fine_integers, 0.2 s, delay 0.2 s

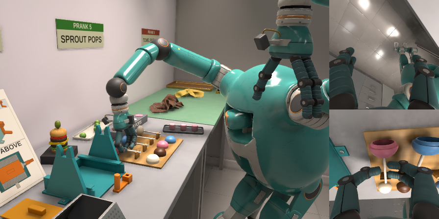R 557 -86 881, -13 10 -99, -64 -77 1, 12, tips 0 -15 129, 12 14 131, -12 14 131. L 345 398 1166, 0 0 -100, 0 -100 0, 126, tips 0 75 145, 12 -74 147, -12 -74 147. Base. Camera 758 812 1283, -35 -90 -26, -94 35 3
55716,-8620,88134,-28959,10484,2475,1159,0,-1479,12945,1151,1390,13062,-1151,1390,13061,34502,39795,116612,31416,0,6,12610,0,7513,14545,1151,-7407,14654,-1151,-7407,14654,0,0,0

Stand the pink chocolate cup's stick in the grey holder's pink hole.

55718,-8593,87668,-28943,10468,2458,0,0,-971,12960,1152,593,13068,-1152,592,13068,34496,39796,116580,31416,1,-1,12610,0,7513,14545,1151,-7407,14654,-1152,-7407,14654,-13,-7,0
